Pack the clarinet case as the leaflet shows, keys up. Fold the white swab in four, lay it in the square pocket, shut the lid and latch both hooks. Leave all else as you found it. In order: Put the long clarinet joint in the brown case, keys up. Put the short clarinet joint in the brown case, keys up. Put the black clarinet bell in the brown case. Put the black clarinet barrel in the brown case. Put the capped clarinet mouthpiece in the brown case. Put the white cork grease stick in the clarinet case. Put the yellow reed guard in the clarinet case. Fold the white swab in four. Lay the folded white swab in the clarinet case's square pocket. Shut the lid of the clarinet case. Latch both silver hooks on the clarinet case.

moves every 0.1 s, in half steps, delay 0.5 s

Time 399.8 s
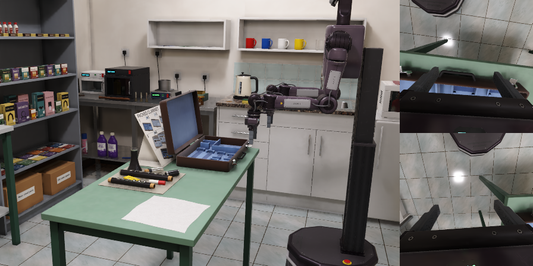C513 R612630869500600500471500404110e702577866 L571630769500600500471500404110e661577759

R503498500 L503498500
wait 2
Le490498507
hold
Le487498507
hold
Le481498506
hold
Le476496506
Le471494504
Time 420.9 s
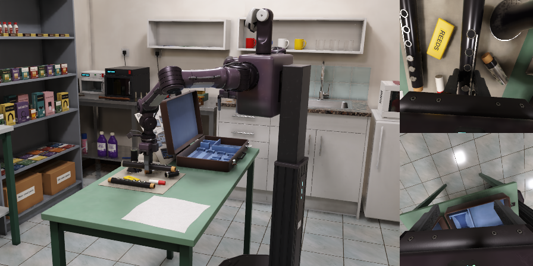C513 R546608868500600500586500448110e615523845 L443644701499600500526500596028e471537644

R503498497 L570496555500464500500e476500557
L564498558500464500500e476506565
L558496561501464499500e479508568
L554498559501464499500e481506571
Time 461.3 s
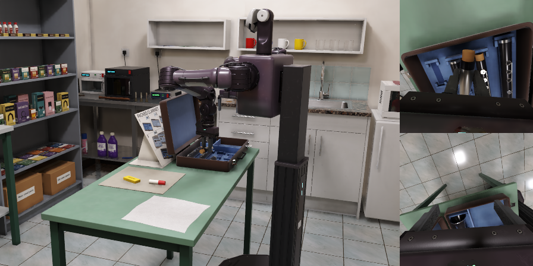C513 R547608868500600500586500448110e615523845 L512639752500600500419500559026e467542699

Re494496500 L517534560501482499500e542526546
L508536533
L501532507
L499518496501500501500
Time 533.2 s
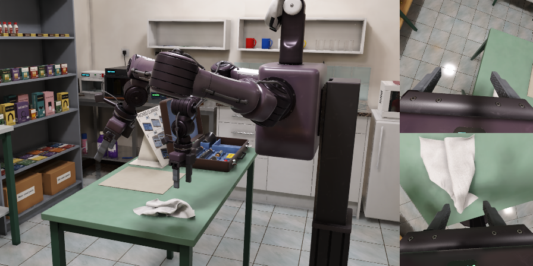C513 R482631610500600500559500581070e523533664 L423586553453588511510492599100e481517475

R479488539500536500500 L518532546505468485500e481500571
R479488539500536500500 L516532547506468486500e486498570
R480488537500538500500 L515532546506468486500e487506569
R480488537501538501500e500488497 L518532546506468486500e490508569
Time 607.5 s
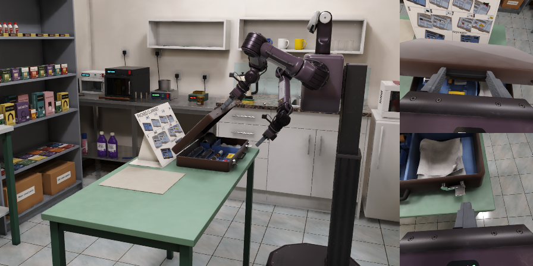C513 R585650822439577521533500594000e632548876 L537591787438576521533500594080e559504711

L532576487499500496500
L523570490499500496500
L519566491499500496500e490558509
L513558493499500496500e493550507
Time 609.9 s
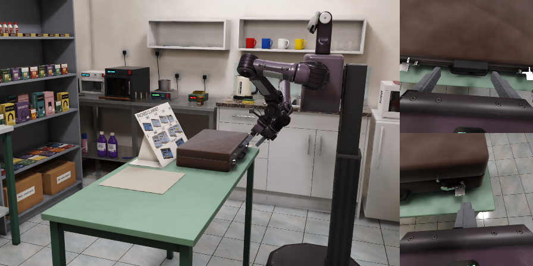C513 R585650822439576521533500594000e632548876 L562634770444580520533500594102e554529723

L496516460501500501460e522530361
L497512473501502501460e537546360
L495508474501502501464e551548375
L493506474e554544399
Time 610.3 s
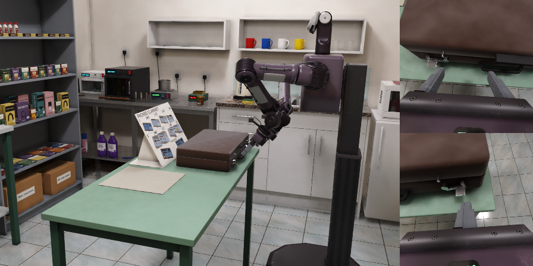C513 R585650822439577521533500594000e633549876 L558641751442579521533500594080e551533705

L493506474e544536433
L493508474501502504500e535524455
L490512466e534518458
L490516460e534516460
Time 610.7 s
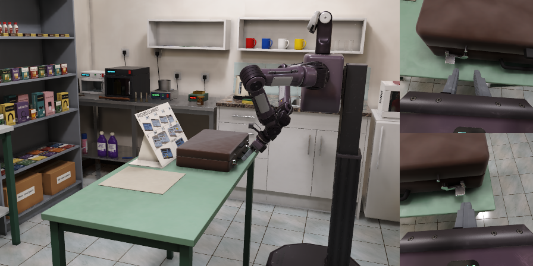C513 R585650822439577521533500594000e633549876 L556646740441578520532500595015e559542669

L495508474501500501500e524506473
L500500492
hold
hold
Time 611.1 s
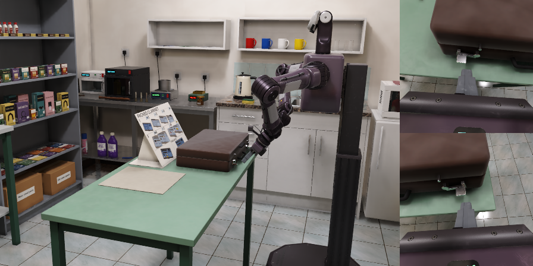C513 R585649822439577521533500594000e632548876 L554648735440577520532500595000e566547658

hold
hold
L503500500
L501502501
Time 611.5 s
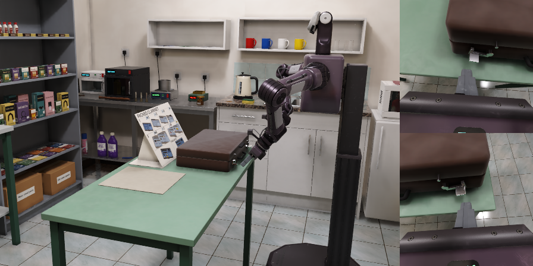C513 R585650822439577521533500594000e633549876 L553650729440577521533500595000e571549652

hold
hold
R503502500 L503500500
R497518503 L496516501e500516506
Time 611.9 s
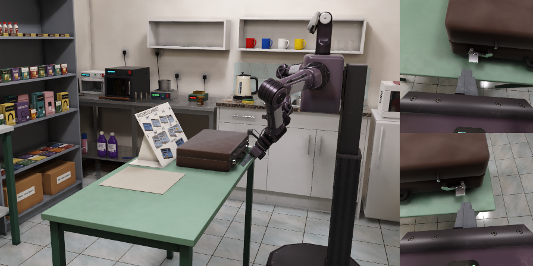C513 R585650822439577521533500594000e633549876 L553650729440577521533500595000e570549652

R490532504e507530496 L488532505501502501500e500528508
R480524508e529536506 L481524506e506522500
R478508512e539526510 L477506508500500500500e513514491
R484494509e532514508 L483494505e515506486
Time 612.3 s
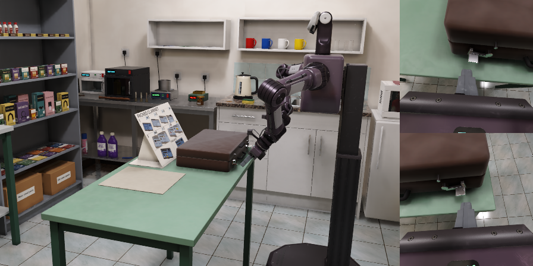C513 R585650822439577521533500594000e633549876 L552650729440577521533500595000e570549653

R494490505e525506507 L492490500e512502486
R497486503e522504507 L496486498e512498486
R497482500e522504507 L499482501e512500489
R493478498 L495478507e510500491
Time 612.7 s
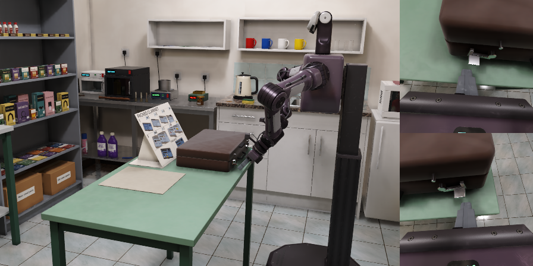C513 R581655823439577521533500594000e635554876 L549655731439576522533500594000e571553654

R490478495 L495476510e507500493
R488476490 L498474515e504500496
R489476483 L501476518e503500497
R490476477 L503476524e498504504
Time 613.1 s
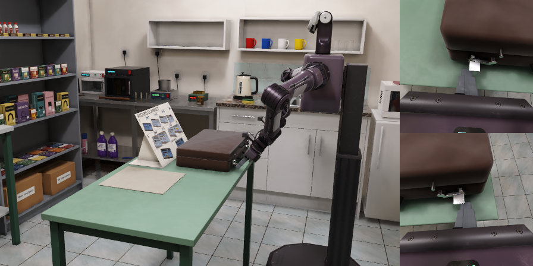C513 R580652824440577521533500594000e642556878 L547653731440577521533500594000e574554650

R490482474 L506480527
R490486474 L509484530
R488490475 L507488531
R490494477 L507492529
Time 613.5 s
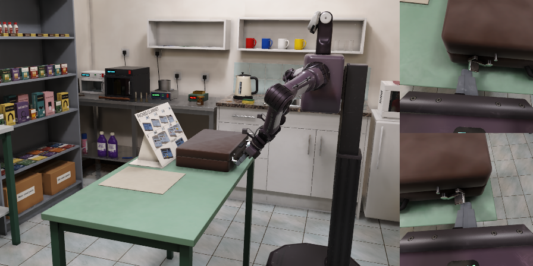C513 R579649824440577522533499594000e644556879 L547649732440577520532501595000e576554648

R492498483 L506498524
R495502488
hold
hold
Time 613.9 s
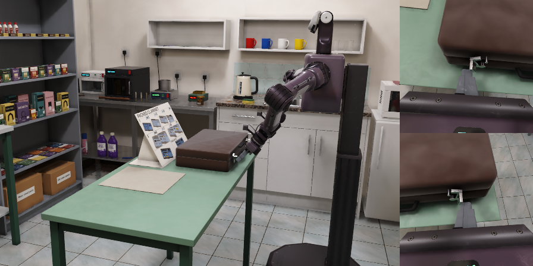C513 R577645820440576523534499594000e644557878 L548645735439577520532501595000e576554648

hold
R507494499 L505494493
R518484508497498497540 L509484481500502497540
R529470511496498493540 L514470471499502493540
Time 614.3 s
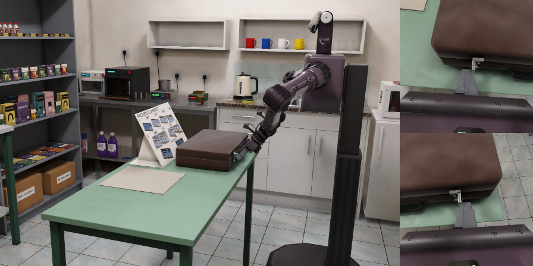C513 R577644818439576522534499594000e644559878 L548644738439576521532500595000e575555650

R536464516495500488540 L519464464496500490540
R537462523496500487540 L517462463495500486540
R536462527496500484540 L514462462495500483540
R533460527494500481540e498484504 L513460458494500481540
R537456528494500479533e491466508 L513456455492500480534
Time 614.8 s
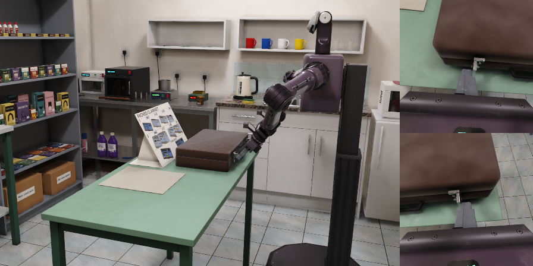C513 R577643819440577521533500594000e646558879 L548643736440577521533500594000e577553647

R537456526495502480500e495466510 L515458457491500481500
R533462521495502483500e504470507 L514462462494498484500
R523476514 L511476476496498490500
R510490505499500496500 L505490490
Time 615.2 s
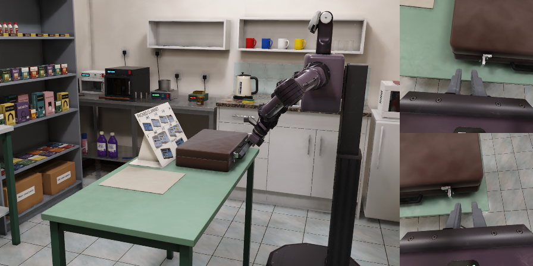C513 R585634823447583518532500595027e658559880 L552635728448583519533499594026e584547640

L501498499499500499500
hold
hold
hold
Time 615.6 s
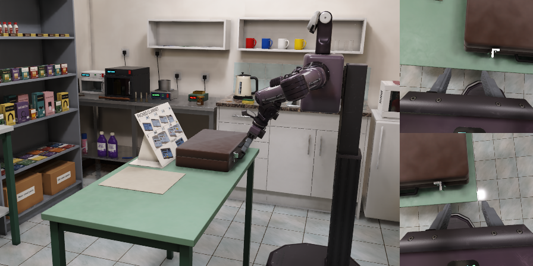C513 R593625829460591514533500594060e659552882 L554626719460590515533499594060e589541636

hold
hold
hold
hold
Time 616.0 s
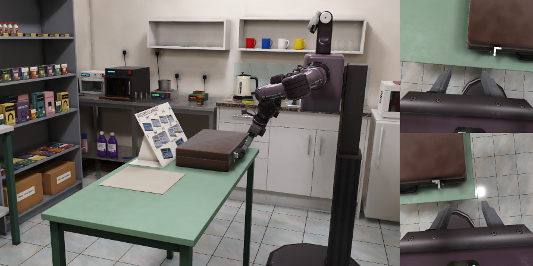C513 R593624829462591513533500594060e659551882 L555624718461591514533500594060e590541636

hold
hold
hold
hold
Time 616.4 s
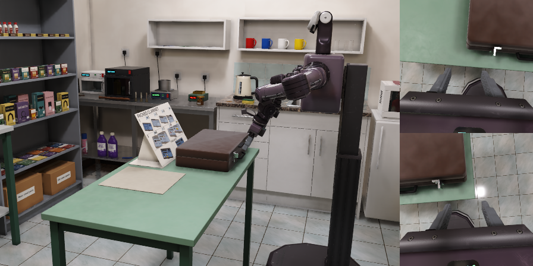C513 R594624829462591513533500594060e659551882 L555624718461591514533500594060e589541636

hold
hold
hold
hold
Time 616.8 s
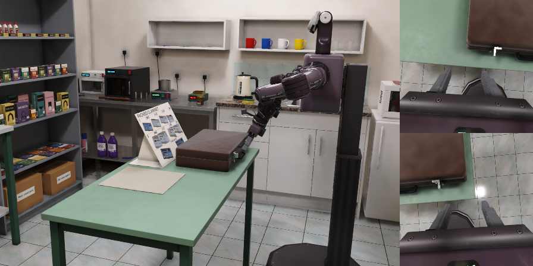C513 R593624829462591513533500594060e659551882 L555624718461591514533500594060e589541636

hold
hold
hold
hold
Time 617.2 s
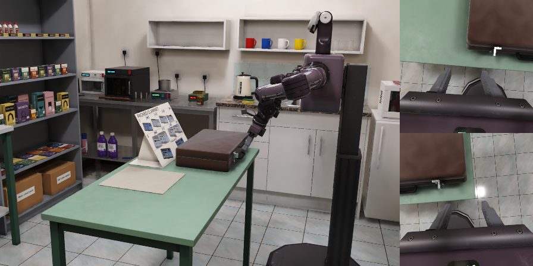C513 R593624829462591513533500594060e659551882 L555624718461591514533500594060e589541636

done
